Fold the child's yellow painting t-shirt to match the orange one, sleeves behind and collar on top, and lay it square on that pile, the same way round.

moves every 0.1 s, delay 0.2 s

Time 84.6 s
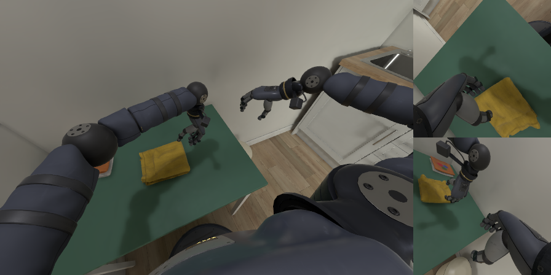C553 R547600358485598509416483551060t515509624i521584625m504584625r487584622l473587609e628551284 L479624342433570477433429477050t515486624i521421625m504420625r487420622l473418609e439566296 E477552

R500523499e500522500 L500523500e500523500
R500520499e500523500 L500520500e500521500
R500515500e500521500 L500514500e499517500
Re500512500 L500506499
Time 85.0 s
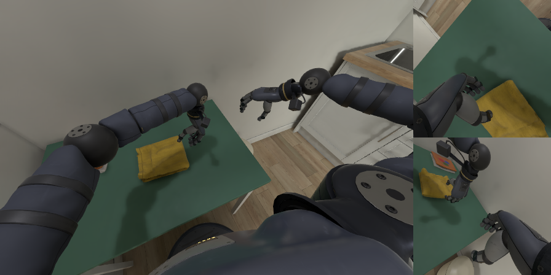C553 R547601358485598509416483551060t515509624i521584625m504584625r487584622l473587609e628551284 L479626342433571477433429477050t515486624i521421625m504420625r487420622l473418609e439567295 E477552

hold
hold
hold
hold
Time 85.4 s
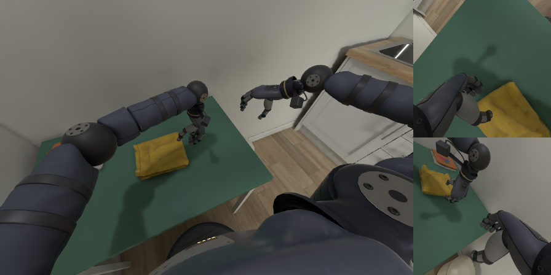C553 R547599358485598509416483551060t515509624i521584625m504584625r487584622l473587609e628550284 L479624341433570477433429477050t515486624i521421625m504420625r487420622l473418609e439565295 E477552

hold
L499503500
L499505500500500501500
L499505500
